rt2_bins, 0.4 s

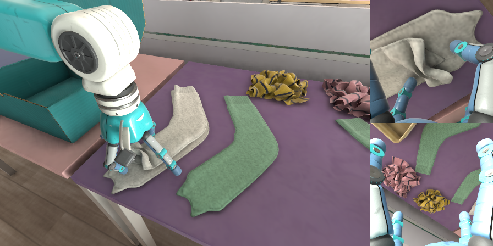R 477 -345 1174, 0 0 -100, 0 100 0, 126, tips 0 -73 123, 72 0 123, 0 72 123, -72 0 123. L 306 199 821, 1 1 -100, -99 11 -1, 63, tips 0 38 123, 96 0 109, 0 -38 123, -92 0 112. Base. Head 22 42. Camera 154 31 1090, 69 28 -67, 37 -93 0

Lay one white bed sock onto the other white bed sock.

0 128 128 128 128 128 128 0 128 128 128 128 128 128 128 128 128 128 128 128 124 129 128 128 128 128 128 128 128 128 128 128 128 128 128 128 127 128 127 128 128 128 128 128
